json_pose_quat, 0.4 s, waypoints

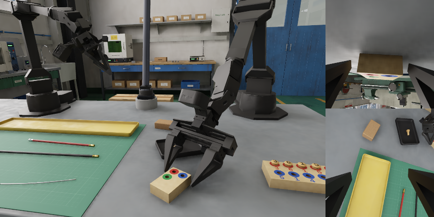R 254 -73 196, 17 55 -82, 92 20 33, 66. L 536 173 17, 63 -48 -61, 60 80 -2, 66. Camera 887 186 255, -95 -12 -28, -12 99 -3
{"right": {"position": [0.254, -0.073, 0.196], "rotation": [0.098, -0.564, -0.768, -0.285], "gripper": 0.066}, "left": {"position": [0.536, 0.173, 0.017], "rotation": [0.416, 0.278, 0.853, -0.145], "gripper": 0.066}}

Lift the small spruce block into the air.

{"left": {"position": [0.537, 0.172, 0.018], "rotation": [0.413, 0.279, 0.855, -0.145], "gripper": 0.035}}
